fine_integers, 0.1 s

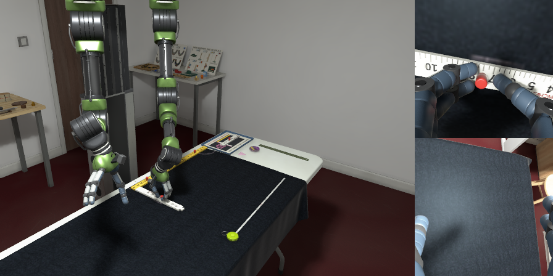R 520 -532 309, 47 -40 -79, 0 -89 46, 126, tips 0 -75 146, 12 74 147, -12 74 147. L 342 -111 32, 4 1 -100, -99 -10 -5, 19, tips 0 19 146, 12 -16 146, -12 -18 147. Base. Camera 1257 -1072 903, -52 75 -40, 81 58 3
52022,-53237,30906,25976,1611,6465,12610,0,-7486,14559,1151,7366,14673,-1152,7365,14673,34197,-11053,3240,-23033,20836,-439,1899,0,1926,14560,1151,-1575,14643,-1152,-1791,14696,0,0,0

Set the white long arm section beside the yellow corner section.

52019,-53230,30907,25976,1610,6469,12610,0,-7483,14560,1152,7360,14675,-1151,7360,14675,34193,-11041,3225,-23032,20835,-438,2094,0,2105,14470,1151,-1699,14646,-1152,-1679,14686,16,-9,1
